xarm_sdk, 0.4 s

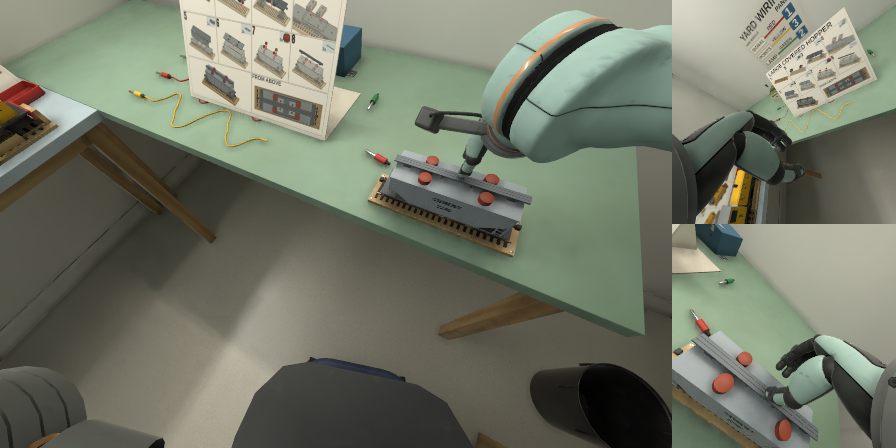R 513 -112 916, 4 3 -100, 94 -33 2, 25, tips 13 20 104, 18 59 105, 4 57 105. L 374 433 1147, 0 0 -100, -98 -20 0, 29, tips 13 -18 105, 18 -60 106, 4 -60 106. Base. Camera 227 17 1200, 47 14 -87, 18 -98 -6
right.set_servo_cartesian([513.4, -111.6, 915.7, 178.6, -2.3, 70.9])
right.set_gripper_position(263)
right.move_thumb(13.0, 20.4, 104.2)
right.move_index(17.9, 58.7, 105.4)
right.move_middle(3.7, 57.2, 104.9)
left.set_servo_cartesian([374.4, 433.2, 1147.5, -180.0, 0.2, -78.3])
left.set_gripper_position(309)
left.move_thumb(13.0, -18.4, 104.8)
left.move_index(17.8, -60.2, 105.5)
left.move_middle(3.7, -60.4, 105.6)
base.move(0.0, 0.0, 0.0)

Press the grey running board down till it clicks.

right.set_servo_cartesian([517.1, -113.4, 908.2, 178.5, -2.4, 70.8])
right.set_gripper_position(249)
right.move_thumb(13.0, 21.4, 104.2)
right.move_index(17.9, 57.8, 105.4)
right.move_middle(3.7, 57.7, 104.9)
left.set_servo_cartesian([374.2, 433.4, 1147.5, -180.0, 0.2, -78.3])
left.set_gripper_position(313)
left.move_thumb(12.9, -18.4, 104.8)
